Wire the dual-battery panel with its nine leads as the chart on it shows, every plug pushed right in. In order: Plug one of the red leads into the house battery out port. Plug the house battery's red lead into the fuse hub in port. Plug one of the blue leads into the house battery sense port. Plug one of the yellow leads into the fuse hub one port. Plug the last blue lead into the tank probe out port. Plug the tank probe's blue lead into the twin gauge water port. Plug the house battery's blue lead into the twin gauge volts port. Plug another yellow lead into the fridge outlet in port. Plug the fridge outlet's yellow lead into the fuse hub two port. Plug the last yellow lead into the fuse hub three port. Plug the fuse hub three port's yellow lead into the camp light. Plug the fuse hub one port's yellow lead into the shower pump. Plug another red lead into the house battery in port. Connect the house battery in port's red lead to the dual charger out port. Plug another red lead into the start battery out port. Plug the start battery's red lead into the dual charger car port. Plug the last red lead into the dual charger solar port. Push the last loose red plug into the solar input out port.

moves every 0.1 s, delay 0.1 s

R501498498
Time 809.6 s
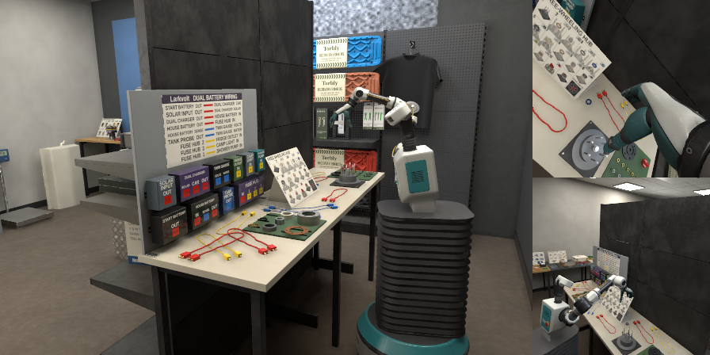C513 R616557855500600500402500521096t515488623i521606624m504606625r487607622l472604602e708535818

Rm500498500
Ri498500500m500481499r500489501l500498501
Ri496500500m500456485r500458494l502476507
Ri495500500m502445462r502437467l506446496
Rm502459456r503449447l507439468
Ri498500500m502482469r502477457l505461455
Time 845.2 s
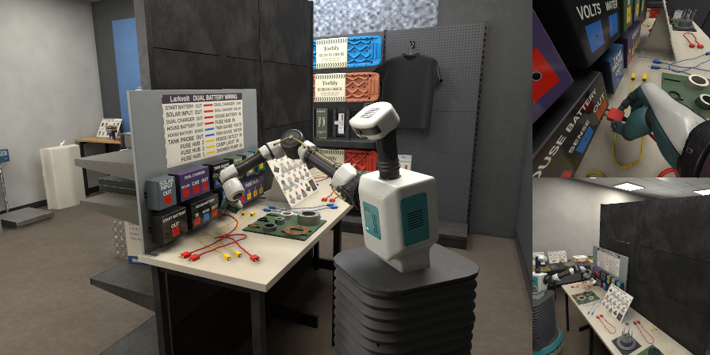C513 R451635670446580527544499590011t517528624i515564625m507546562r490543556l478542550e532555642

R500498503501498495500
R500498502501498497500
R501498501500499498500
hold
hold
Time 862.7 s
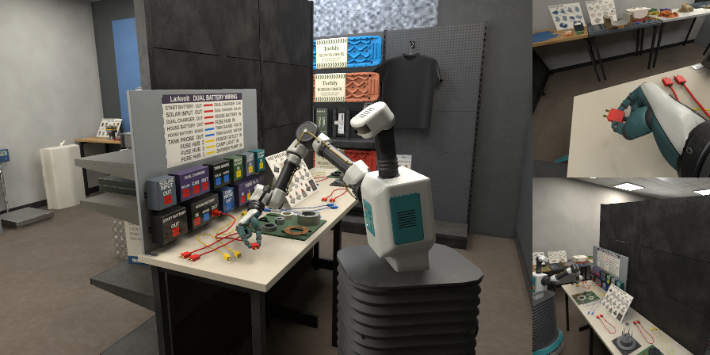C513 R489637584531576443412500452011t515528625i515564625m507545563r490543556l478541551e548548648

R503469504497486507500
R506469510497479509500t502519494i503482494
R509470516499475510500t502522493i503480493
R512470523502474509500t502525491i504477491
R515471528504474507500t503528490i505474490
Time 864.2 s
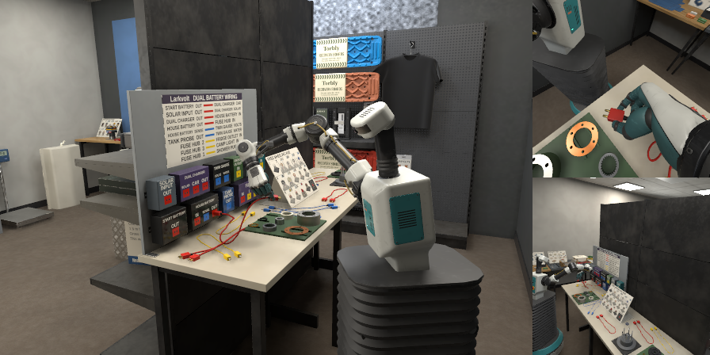C513 R508606631546586521505521402010t515530624i517564626m507545563r490543556l478541551e557541650

R503507544513474503500
R500507543511474503500
R497508542509474503500t506530488i504469486
R494507541508473504500
R492507540507472504500
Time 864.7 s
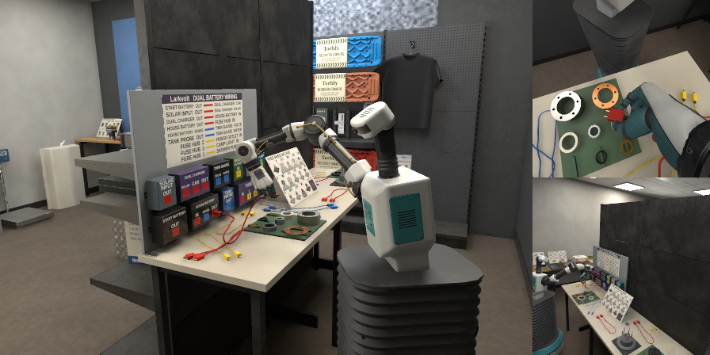C513 R507610654526581552542540418010t515530624i516564626m507545563r490543556l478541551e555541649

R491505539506472504500
R490505538505472503500
R488504537504472502500
R488504537504472501500
R488505537505472500500
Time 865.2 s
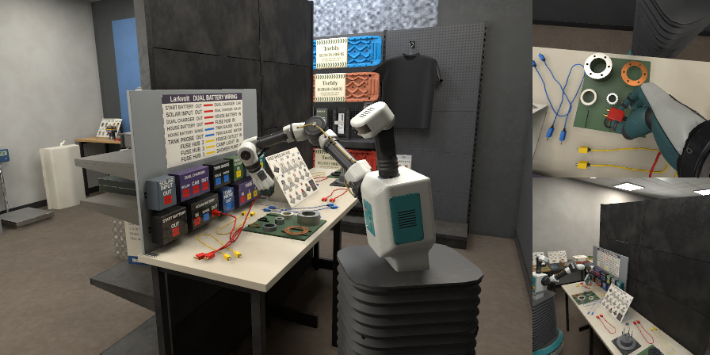C513 R500613674494577564571548449010t517530624i516564626m507545563r490543556l478541551e556543651

R488504536505472500500
R488503535505473499500
R488503535505473498500
R488504534506473496500
R488504532506474495500
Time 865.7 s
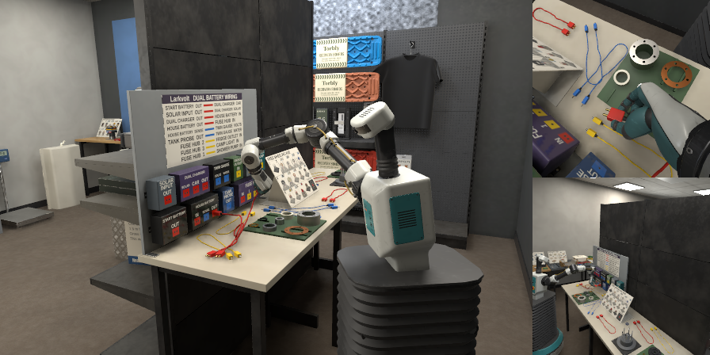C513 R492616692466572560587549490010t517530624i516564626m507545563r490543556l478541551e558546654

R489504531507474495500
R490504530507474494500t502531487
R491506530507474493500t502528489i505472488
R491507529508475492500t502531487i506469486
R492509527508475492500
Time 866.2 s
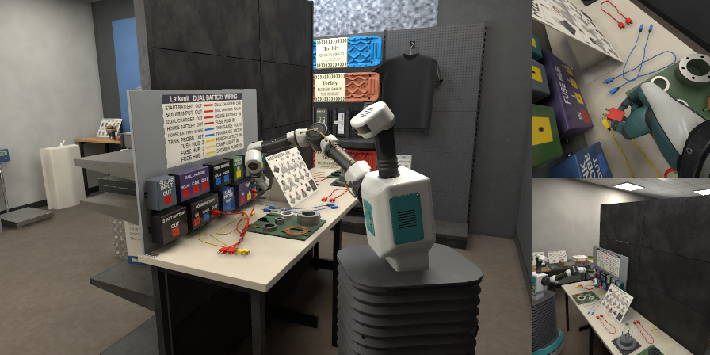C513 R486620708449571549586538534010t517529624i515564626m507545563r490543556l478541551e559550658

R494510526508475491500
R495513525508475490500
R497515523508476489500
R497517521508476489500
R499517519508478489500
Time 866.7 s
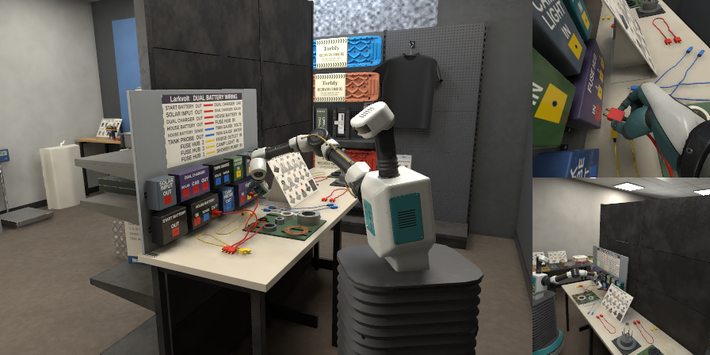C513 R482627720444575535568518571010t517530624i515564626m507545562r490543556l478541551e561556663

R500517516508480490500t500528489i505472488
R501514512506483492500t501531487i506469486
R501510508505488494500t500524492i504476491
R501504505503493497500t499515496i501484495m500500499l500501500
Rt499514496
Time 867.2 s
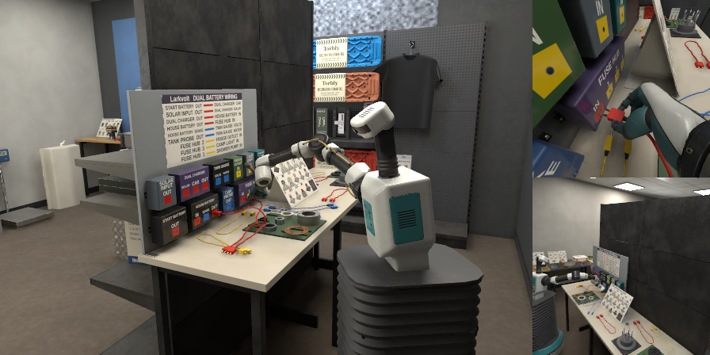C513 R481635727446579528547501588010t517529624i515564626m507545562r490543556l478542551e563562667

R502498499500499500500i502485495
Rt500516495m500500501
hold
R502498499
hold
hold
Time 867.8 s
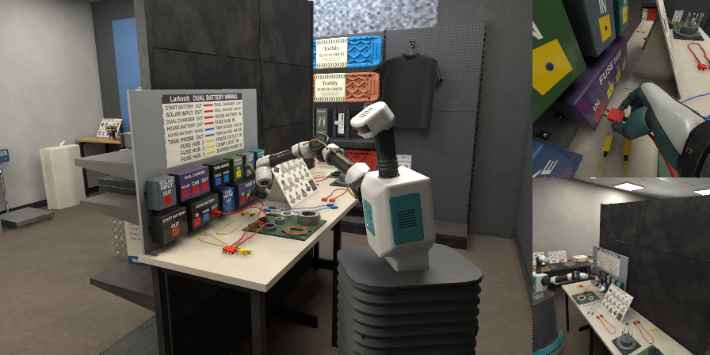C513 R481635727445579527545501589011t516528624i515564625m507545563r490543556l478542551e564563667

R502498499
hold
R502498499
hold
hold
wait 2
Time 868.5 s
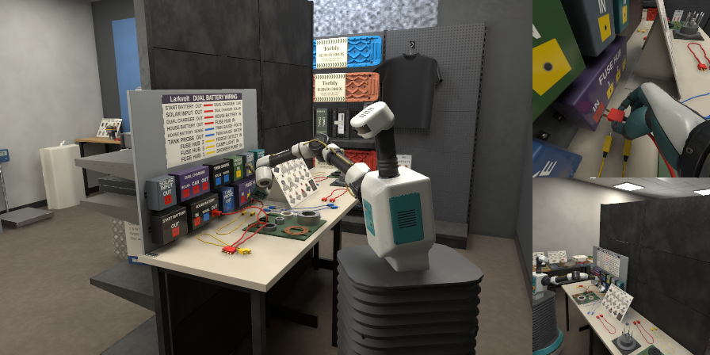C513 R481635727445579527545501589011t516528624i515564625m507545563r490543556l478542551e564563667

hold
hold
hold
Rt499515496
hold
hold
